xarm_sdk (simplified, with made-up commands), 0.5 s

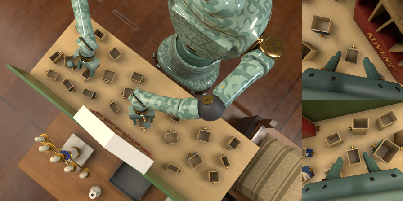R 552 -325 80, 42 2 -91, 5 -100 0, 58. L 572 34 80, 30 28 -91, 68 -73 0, 64. Base. Camera 569 84 1335, -8 -6 -100, -62 79 0
right.set_servo_cartesian([551.8, -324.7, 80.1, -179.9, -24.7, 2.8])
right.set_gripper_position(451)
left.set_servo_cartesian([572.1, 34.1, 79.7, -179.8, -24.1, 42.7])
left.set_gripper_position(494)
base.move(0.0, 0.0, 0.0)

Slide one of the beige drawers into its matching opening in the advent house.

right.set_servo_cartesian([555.8, -325.9, 45.1, -179.6, -25.0, 3.6])
left.set_servo_cartesian([575.3, 36.2, 41.3, -179.7, -24.8, 43.0])
base.move(-0.1, 0.0, 0.0)
